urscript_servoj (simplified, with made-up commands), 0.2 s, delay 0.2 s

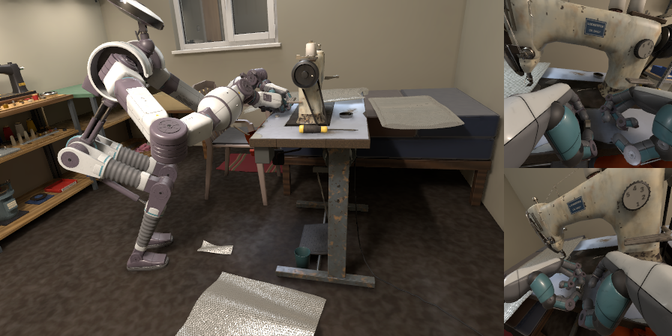R joints 85 57 -53 126 38 -50 101, 744 -93 780, 20 74 -64, 97 -26 0, 13, tips 24 34 133, 26 82 135, 8 54 93. L joints 80 25 -38 108 52 -67 50, 778 -67 762, -12 -63 -76, -97 23 -4, 10, tips 24 -36 133, 27 -78 135, 8 -55 92. Torso joints 215. Base. Camera 522 -1602 1132, 6 92 -39, 99 -10 -8
right: servoj([1.4796, 0.9948, -0.9249, 2.1943, 0.6560, -0.8739, 1.7678])
right: rq_move(226)
right: set_thumb([0.024, 0.034, 0.133])
right: set_index([0.026, 0.082, 0.135])
right: set_middle([0.008, 0.054, 0.093])
left: servoj([1.4009, 0.4445, -0.6551, 1.8882, 0.9142, -1.1716, 0.8758])
left: rq_move(234)
left: set_thumb([0.024, -0.036, 0.133])
left: set_index([0.027, -0.078, 0.135])
left: set_middle([0.008, -0.055, 0.092])
set_torso([0.215])
set_base([0.000, 0.000, 0.0000])

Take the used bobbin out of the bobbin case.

left: rq_move(255)
left: set_thumb([0.024, -0.042, 0.131])
left: set_index([0.027, -0.073, 0.134])
left: set_middle([0.009, -0.055, 0.085])
set_base([0.000, 0.000, 0.0004])
